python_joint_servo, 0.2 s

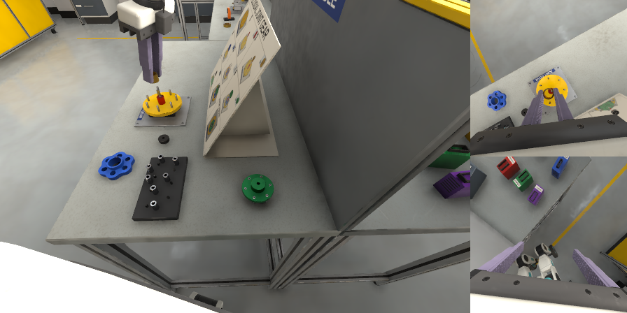R joints 154 69 -115 113 -55 114 -93, 310 -340 229, 0 0 -100, -64 -77 0, 128. L joints 116 34 -115 62 -82 98 -71, 579 367 128, 1 29 -96, 100 -7 -1, 27. Torso joints 241. Base. Head 15 49. Camera 145 20 386, 63 17 -76, 27 -96 0
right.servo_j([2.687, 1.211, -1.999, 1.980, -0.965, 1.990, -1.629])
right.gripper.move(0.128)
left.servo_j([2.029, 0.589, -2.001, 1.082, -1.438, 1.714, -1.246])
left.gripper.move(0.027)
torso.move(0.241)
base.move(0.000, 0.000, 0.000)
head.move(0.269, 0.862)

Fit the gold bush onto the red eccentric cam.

right.servo_j([2.687, 1.212, -1.999, 1.979, -0.965, 1.990, -1.629])
left.servo_j([2.016, 0.581, -2.040, 1.084, -1.433, 1.664, -1.257])
left.gripper.move(0.000)
